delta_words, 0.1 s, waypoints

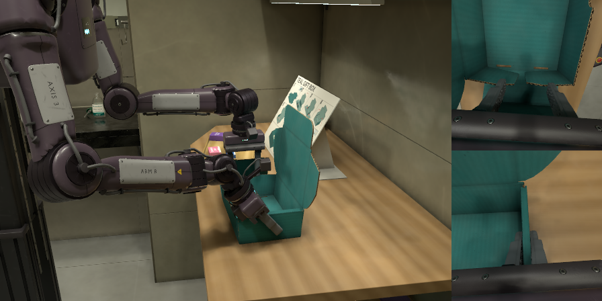R 106 521 879, 63 77 8, 19 -6 -98, 10. L 42 473 1108, 1 100 0, -99 1 -14, 64. Base. Camera 556, -1 34 94, 100 3 0

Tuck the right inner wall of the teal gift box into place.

R right 3 up 1 tipnear 1 tipright 1 close 10 L down 2 tipaway 0 open 1 B500500500
